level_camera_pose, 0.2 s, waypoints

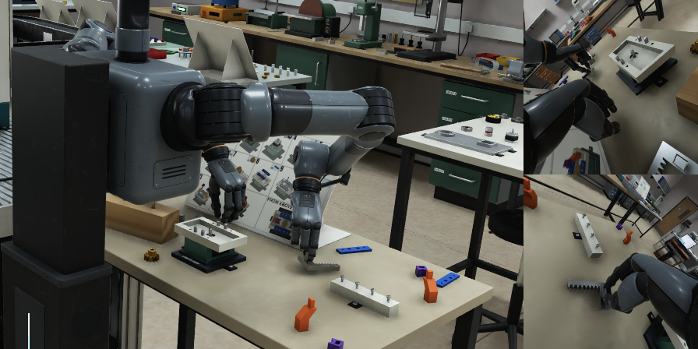R 161 691 1677, -1 100 0, -6 0 -100, 0, tips 15 35 123, 24 56 125, 6 44 68, -13 40 60. L -41 682 1859, 0 100 0, -66 0 76, 19, tips 17 -29 123, 25 -64 125, 6 -64 125, -13 -41 67. Base. Camera 734, 2 29 96, 100 -8 0
R540673669499600500494500400000t500500500i500500500m500500500r500500500 L490671715500600500434500576019t500500500i500500500m500500500r500500500 B500500500

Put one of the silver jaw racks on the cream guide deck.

R540672669499600500494500400000t504514495i499486493m500500498r500500498 Li500499500
